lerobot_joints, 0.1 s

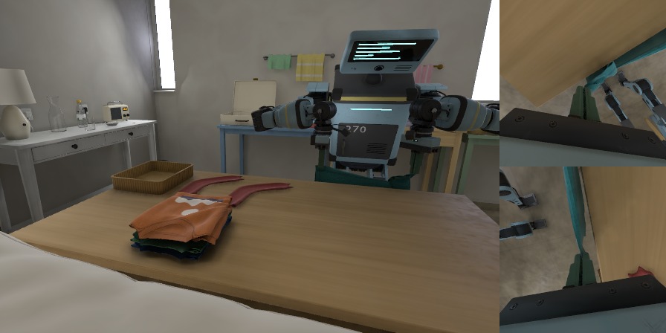R joints 108 43 -72 115 82 -101 -20, 474 -186 61, 1 0 -100, 100 -1 1, 2. L joints 116 33 -78 103 86 -99 -157, 509 132 75, -1 0 -100, -73 -68 1, 2. Torso joints 299. Base. Camera 1579 -133 354, -92 -29 -27, -30 95 0
{"right_j1.pos": 108.5, "right_j2.pos": 43.1, "right_j3.pos": -72.0, "right_j4.pos": 115.0, "right_j5.pos": 82.0, "right_j6.pos": -101.0, "right_j7.pos": -20.4, "right_grip.pos": 2, "left_j1.pos": 116.2, "left_j2.pos": 32.6, "left_j3.pos": -78.5, "left_j4.pos": 103.1, "left_j5.pos": 85.9, "left_j6.pos": -98.7, "left_j7.pos": -157.3, "left_grip.pos": 2, "t1.pos": 299.4, "forward.pos": 0.0, "left.pos": 0.0, "turn_left.pos": 0.0}

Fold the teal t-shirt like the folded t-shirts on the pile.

{"right_j1.pos": 108.4, "right_j2.pos": 42.4, "right_j3.pos": -72.0, "right_j4.pos": 113.1, "right_j5.pos": 82.4, "right_j6.pos": -101.0, "right_j7.pos": -21.5, "right_grip.pos": 3, "left_j1.pos": 115.9, "left_j2.pos": 31.5, "left_j3.pos": -78.8, "left_j4.pos": 99.9, "left_j5.pos": 84.7, "left_j6.pos": -98.1, "left_j7.pos": -158.8, "left_grip.pos": 2, "t1.pos": 299.4, "forward.pos": 0.0, "left.pos": 0.0, "turn_left.pos": 0.0}
